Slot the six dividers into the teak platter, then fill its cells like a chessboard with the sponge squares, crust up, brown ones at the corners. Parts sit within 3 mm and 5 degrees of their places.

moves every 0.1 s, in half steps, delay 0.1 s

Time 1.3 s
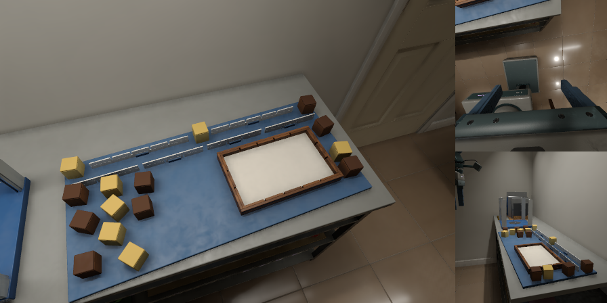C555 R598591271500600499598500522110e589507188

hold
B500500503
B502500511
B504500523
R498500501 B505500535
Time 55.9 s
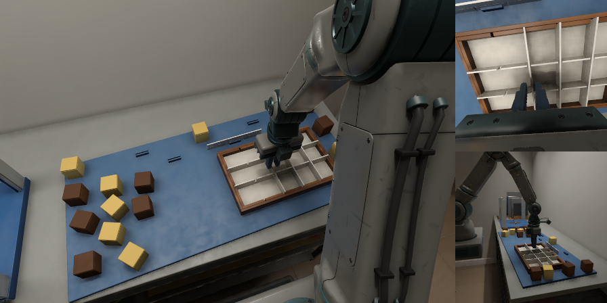C555 R536656348500600499596500528015e537525300

R481474521500538500500
R478484523500538500500
R476488527500538500500
R473494527500538500500
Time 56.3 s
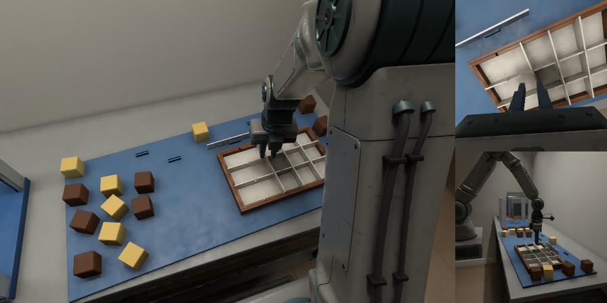C555 R531651353500600499600500501021e533523298

R473498530500538500500
R474500529500538500500
R474500529501538502500
R473500527500536500500
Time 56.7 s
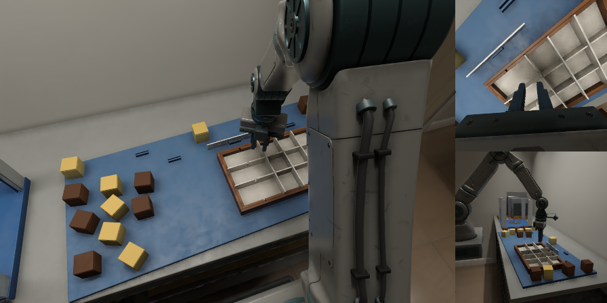C555 R526651359500600499596499473021e527526300

R472500528500536500500
R474500529500538500500
R474500529501538502500
R474502529501538502500
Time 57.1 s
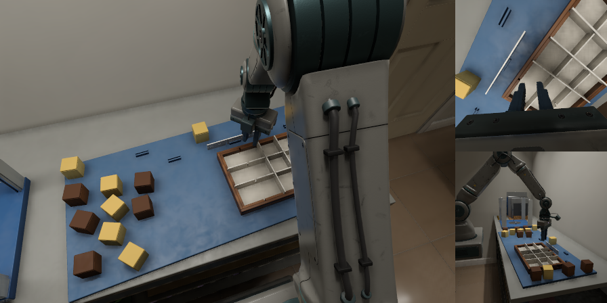C555 R520651365500600499586499448021e522529303

R473502527500538500500
R474502529500538500500
R473504527500538500500
R474508529500538500500
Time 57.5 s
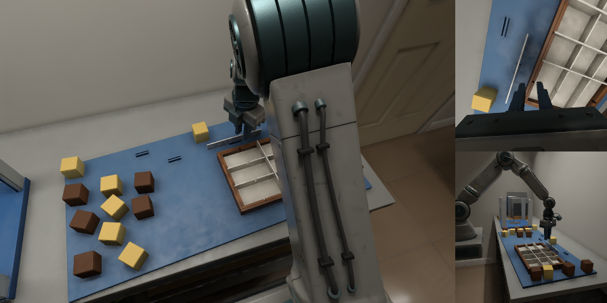C555 R515651370500600499568499427021e516532306

R473512527500536500500
R476516525501536502500
R481518521503536500500
R489518514502530499500
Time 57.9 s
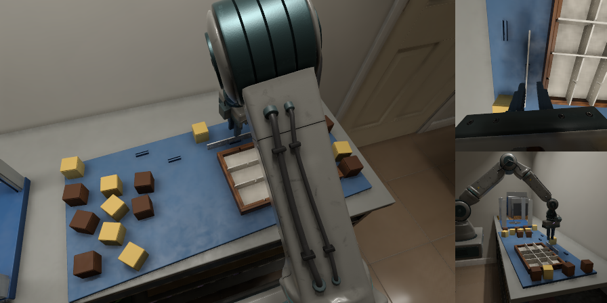C555 R510654376499600499546499411021e511538309

R494518508500520500500
R500512503500510500500
hold
hold
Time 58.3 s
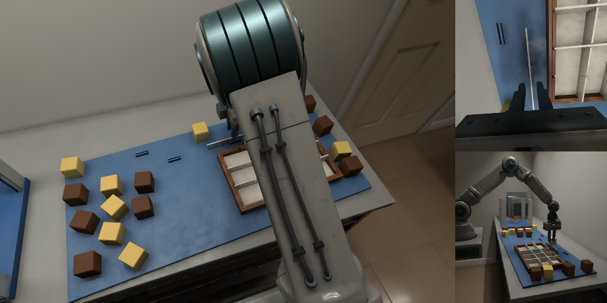C555 R509657377500600499534499406021e508541311

R500514500500500500500
R500528500
R500540500
R500542500
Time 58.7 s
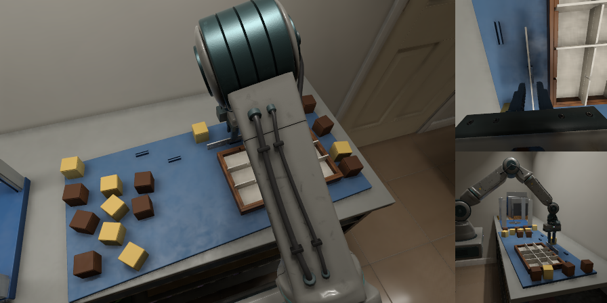C555 R508661377500600499534499406021e508542312

R500536500
R500528500
R499514498
hold
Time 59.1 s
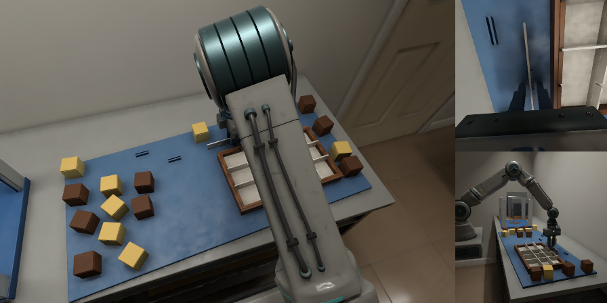C555 R508668377500600499534499406021e507547315

R500500500
R500500500500500500480
hold
hold
hold
